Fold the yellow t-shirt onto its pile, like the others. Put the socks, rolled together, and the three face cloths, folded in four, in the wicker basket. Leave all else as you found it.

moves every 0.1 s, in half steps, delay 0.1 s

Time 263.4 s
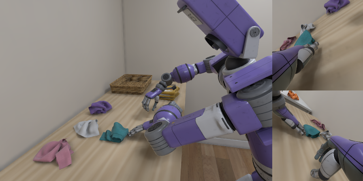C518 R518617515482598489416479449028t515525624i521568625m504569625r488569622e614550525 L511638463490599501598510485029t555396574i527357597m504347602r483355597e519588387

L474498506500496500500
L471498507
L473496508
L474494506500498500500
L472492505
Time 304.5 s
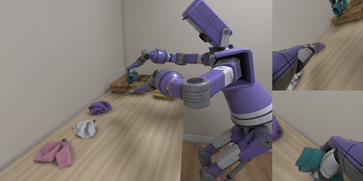C518 R486589608491600502402491520021t515525624i521561625m504561625r488557622e587554615 L504599496487598511575517436029t555396574i527357597m504347602r483355597e550553403

B500490500
B500489500
B500489499
B500489500
B500490500
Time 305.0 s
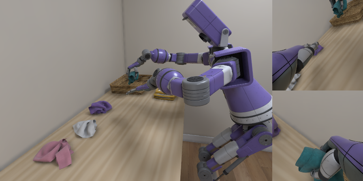C518 R488589613491600502403491520021t515525624i521561625m504561625r488557622e589554621 L506599502487598511575517436029t555396574i527357597m504347602r483355597e552553408

B500490500
B500491500
B500492500
B500494500
B500495500
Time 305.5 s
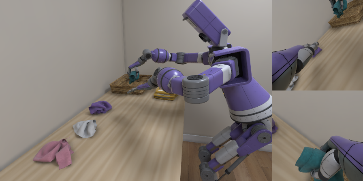C518 R489589618491600502403491520021t515525624i521561625m504561625r488557622e590554625 L507599507487598511575517436029t555396574i527357597m504347602r483355597e553553413

B500497500
B500498500
hold
hold
B500499500
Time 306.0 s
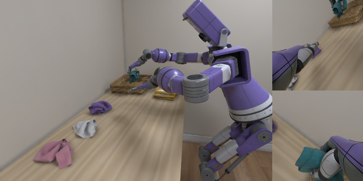C518 R490589620491600502403491520021t515525624i521561625m504561625r488557622e591554627 L507599508487598511575517436029t555396574i527357597m504347602r483355597e554553414

B500498500
B500497500
B500496500
B500495500
B500494500
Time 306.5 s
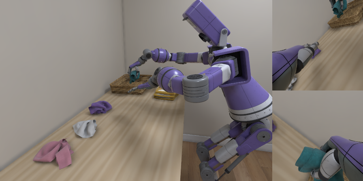C518 R490589621491600502403491520021t515525624i521561625m504561625r488557622e591554628 L508599509487598511575517436029t555396574i527357597m504347602r483355597e554553415

B501494500
B501494500
B500493500
B500492500
B500491500
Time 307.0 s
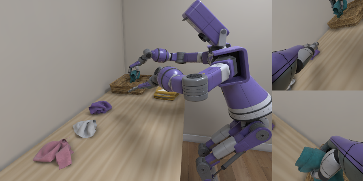C518 R491589624491600502402491520021t515525624i521561625m504561625r488557622e592554631 L508599512487598511575517436029t555396574i527357597m504347602r483355597e555553419

B500490500
B500490500
B500489500
B500488500
B500488500
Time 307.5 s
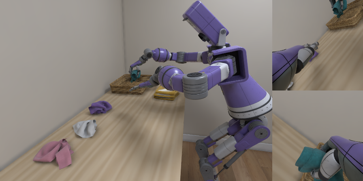C518 R492589629491600502403491520021t515525624i521561625m504561625r488557622e593554636 L510599518487598511575517436029t555396574i527357597m504347602r483355597e556553423

B500487500
B500487499
B500486500
B500486500
B500485500
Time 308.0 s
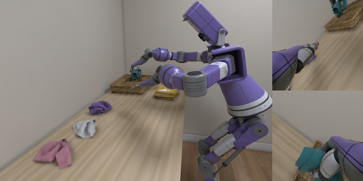C518 R494589636491600502403491520021t515525624i521561625m504561625r488557622e595554643 L512599524487598511574517436029t555396574i527357597m504347602r483355597e558553430

B500485500
B500484500
B500484500
B500484500
B500484500
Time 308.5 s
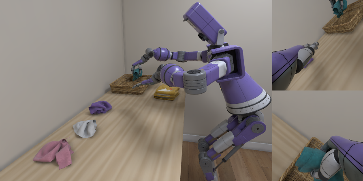C518 R496589644491600502403491520021t515525624i521561625m504561625r488557622e597554651 L514599532487598511574517436029t555396574i527357597m504347602r483355597e560553438

B500483500
B500482500
B500482500
B500482499
B500482499
